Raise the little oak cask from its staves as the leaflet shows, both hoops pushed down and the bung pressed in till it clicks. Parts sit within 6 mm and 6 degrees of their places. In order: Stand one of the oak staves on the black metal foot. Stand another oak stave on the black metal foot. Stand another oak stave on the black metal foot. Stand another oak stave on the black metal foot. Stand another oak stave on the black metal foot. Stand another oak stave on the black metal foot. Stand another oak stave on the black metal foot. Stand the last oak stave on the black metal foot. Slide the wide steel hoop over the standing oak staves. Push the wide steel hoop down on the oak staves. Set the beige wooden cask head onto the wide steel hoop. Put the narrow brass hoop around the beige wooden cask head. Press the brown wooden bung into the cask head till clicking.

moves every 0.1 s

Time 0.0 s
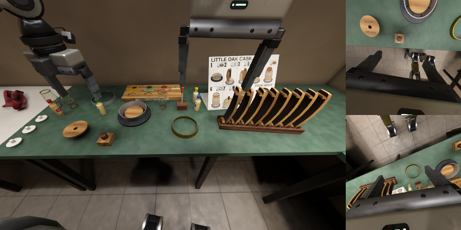C544 R518530301500600500401500517110e583487273 L426553325500600500599500483110e382498268

R500500500500500500460
R502501502500503500460
R504503506500509501460
R509506512500519501460
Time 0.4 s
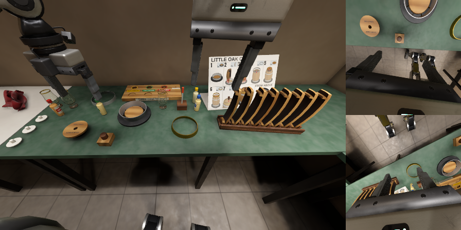C544 R519531303499600500404499527055e584488273 L426553325500600500599500483110e382498268

R515510519501530502466
R520513525502540502500e511501494
R523515529502546503500e510500493
R524515531503549503500
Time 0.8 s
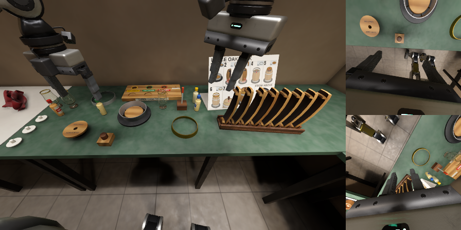C544 R528537315497600504438495578036e588488271 L426553325500600500599500483110e382498268

R525515532503550502500
R526515532503549501500
R526516532504549500500e498499500
R526516531504550499500e494497502
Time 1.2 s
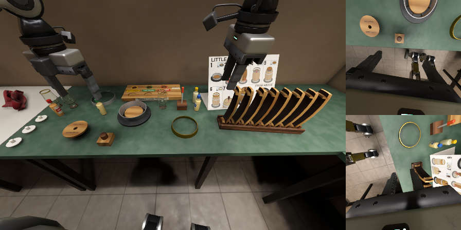C544 R540543329501599510508490599036e590489271 L426553325500600500599500483110e382498268

R526515531504550499500e492499506
R526516530503549499500e489501509
R527516530503549498500
R526515530503550497500
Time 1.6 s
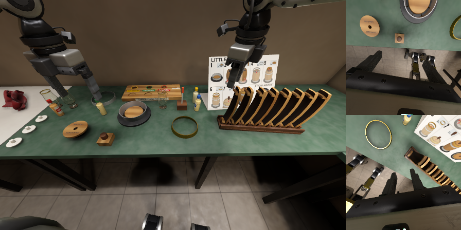C544 R552550342511599510574485566036e585490275 L426553325500600500599500483110e382498268

R526515529503550497500
R525515527502547496500e483520521
R522513524501542497500e483525522
R516510518501532498500e486523518
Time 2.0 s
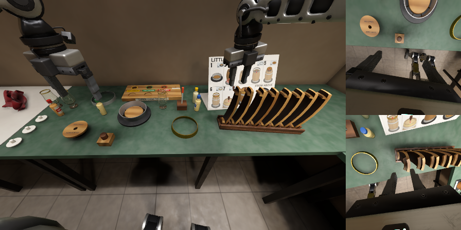C544 R562556353520598501598480505036e577498284 L426553325500600500599500483110e382498268

R510506512501521498500e490517512
R506503506500511499500
hold
hold
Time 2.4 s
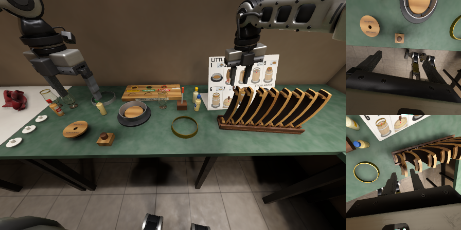C544 R565558355520598498597479491036e574503287 L426553325500600500599500483110e382498268

hold
R500501500
R502507499
R504513498500500499500
R505519498
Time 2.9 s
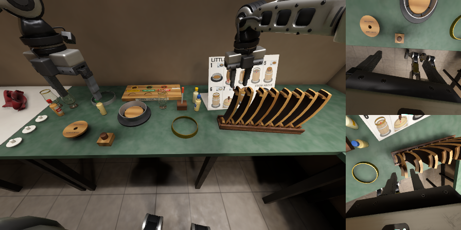C544 R565561355521598498597479491036e575504287 L426553325500600500599500483110e382498268

R505522498501499500500
R505521499
R504516499500500500500
R502509500
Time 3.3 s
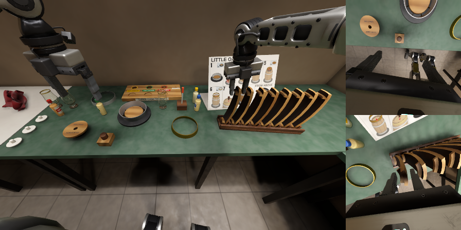C544 R567569354521598499597479492036e578506287 L426553325500600500599500483110e382498268

hold
hold
R499499500500500500464
hold
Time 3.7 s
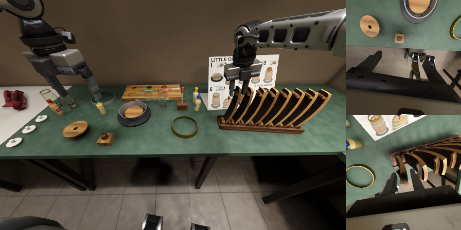C544 R568570354521598498597479491027e578507287 L426553325500600500599500483110e382498268

hold
R500500500
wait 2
R500492500
R500483500
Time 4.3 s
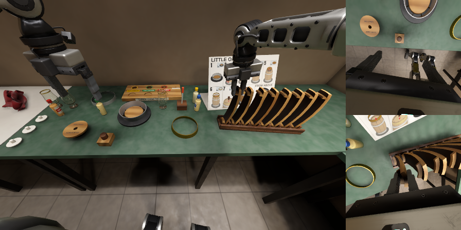C544 R567569354521598498597479491020e578506287 L426553325500600500599500483110e382498268

R500472500
R499467499500498500500
R492473497500490500500
R483482495500481500500
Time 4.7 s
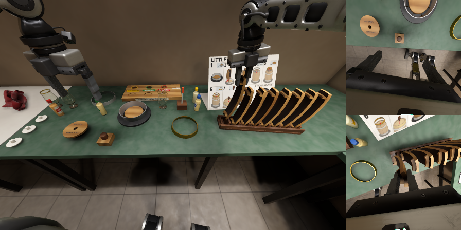C544 R566557354521598500598479498020e577501285 L426553325500600500599500483110e382498268

R470489490500470500500
R458493486500461500500
R448496482500457500500e499486492
R444498480500456500500
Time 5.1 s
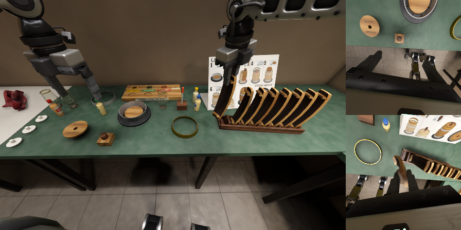C544 R549553348519598511584478549020e578495282 L426553325500600500599500483110e382498268

R449499482499460500500
R459500486499468501500
R472501490499478501500
R483500494500487500500
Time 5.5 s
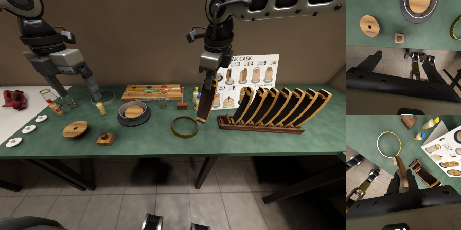C544 R530553342511598518551479584020e576494282 L426553325500600500599500483110e382498268

R492500498500494500500
hold
hold
hold
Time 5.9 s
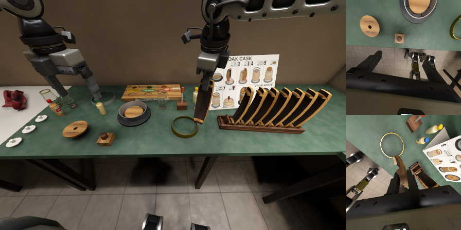C544 R528553341510598519546479586020e575494282 L426553325500600500599500483110e382498268

hold
B500500505
B500500515
B500500526
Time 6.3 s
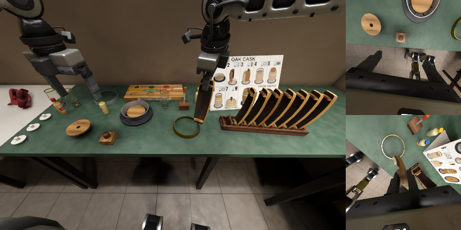C544 R528553341510598519546479586020e576494281 L426553325500600500599500483110e383498269

R499499500 B500500536
R499499500 L499500499 B500500546
B500500554
B500500561
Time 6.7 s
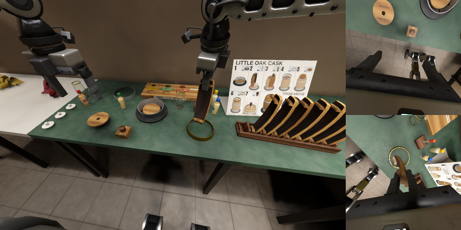C544 R528553341510598519546479586020e577494280 L426553325500600500599500483110e383498271

R499500500 L499500500 B500500567
R499500500 B500500572
B500500576
B500500578
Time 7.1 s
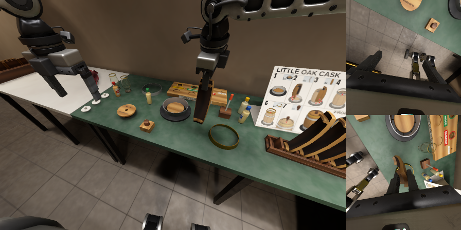C544 R528553341510598519546479586020e577494280 L426553325500600500599500483110e384499271

B500500578
B500500577
B500500574
B500500570
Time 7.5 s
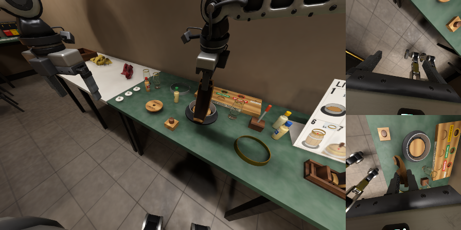C544 R528553341510598519546479586020e577494280 L426553325500600500599500483110e383499271

B500500565
B500500559
B500500551
B500500542
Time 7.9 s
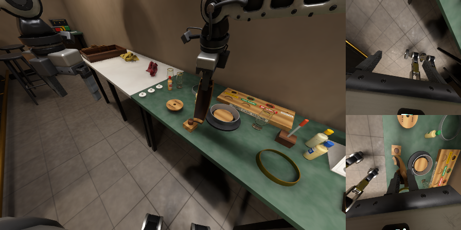C544 R528553341510598519546479586020e576494281 L426553325500600500599500483110e383499270

L501500500 B500500532
B500500522
R501500500 B500500512
R502500500 L501500501 B504500504
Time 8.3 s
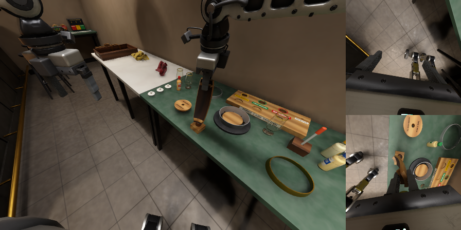C544 R528553341510598519546479586020e575494282 L426553325500600500599500483110e382498268

B514500500
R501500501 B529500499
B543500500
B553500501
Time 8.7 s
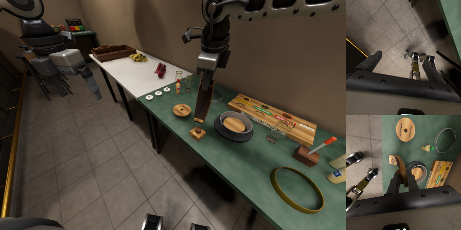C544 R528553341510598519546479586020e575494279 L426553326500600500599500483110e382498266

B557500501
B556500500
B551500500
B542500501
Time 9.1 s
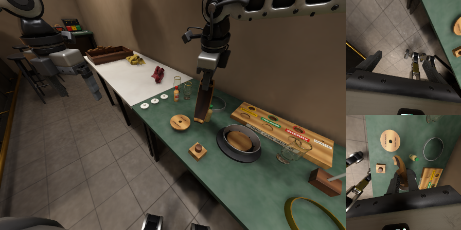C544 R528553341510598518546479586020e575494279 L426553325500600500599500483110e382498266

B529500501
L500499498 B514500500
B502500495
B498500484
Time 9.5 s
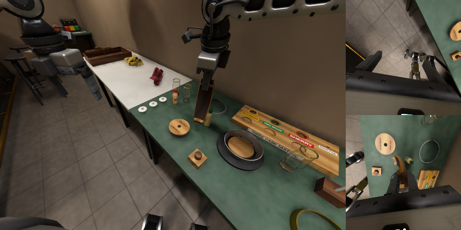C544 R528553341510598519546479586020e575494283 L427553325500600500599500483110e382498268

B499500469
B500500456
R502501500 L501500501 B500500445
L501500500 B500500437
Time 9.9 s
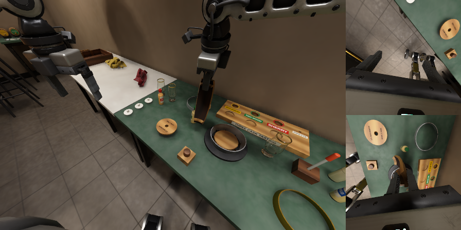C544 R528553341510598519546479586020e574494284 L427553326500600500599500483110e381498266

B501500431
L501500501 B501500428
B500500429
B500500433
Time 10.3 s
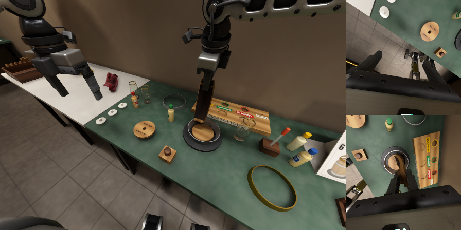C544 R529553341510598519546479586020e574494284 L427553326500600500599500483110e381498266

B500500439
B500500448
B500500460
L499500499 B500500474
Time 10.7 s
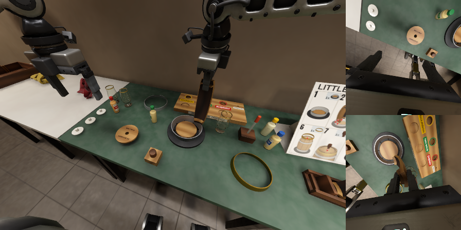C544 R528553341510598519546479586020e575494283 L427553326500600500599500483110e382498268

R499499500 B500500489
R498499501 L498500499
hold
hold
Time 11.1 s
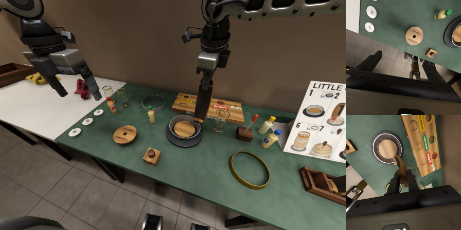C544 R528553341510598519546479586020e575494282 L426553325500600500599500483110e382498268

hold
hold
R500496500e500496500 L500496500e500496500
R500489500e500489500 L500489500e500489500
R500481500e500482500 L500481500e500482500
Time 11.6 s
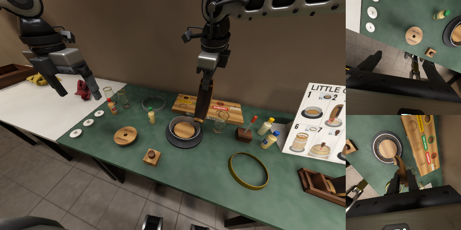C544 R528553341510598519546479586020e575495282 L426552325500600500599500483110e382499268

R500475500e500478499 L500476500e501478500
R500474500e499477499 L500474500e501477499
R500477500e499479500 L500477500e500479500
R500480500e500480500 L500481500e500480500
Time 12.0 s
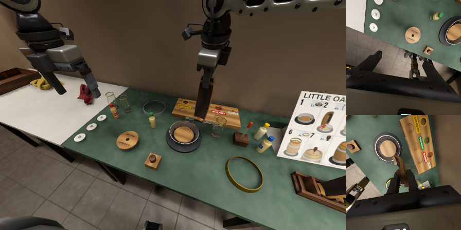C544 R528551341510598519546479586020e575494282 L426551326500600500599500483110e383499268

R500482500e500481500 L500483500e500481500
R500486500e501482501 L500485500e499483500
R500492500e501488501 Le499489501
hold
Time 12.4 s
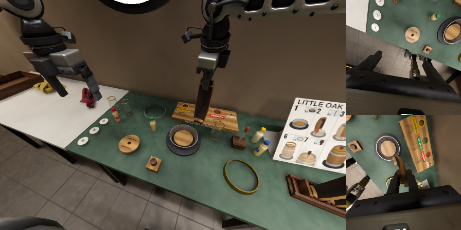C544 R528553342510598519546479586020e575494282 L426553326500600500599500483110e382498268

R500501500
L500499500
hold
hold
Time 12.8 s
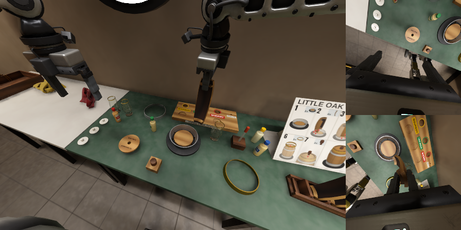C544 R528553341510598519546479586020e575494282 L426553325500600500599500483110e382498268

R497502502500496500500
R493507505500491500500
R485514510500482500500
R478521514500473500500
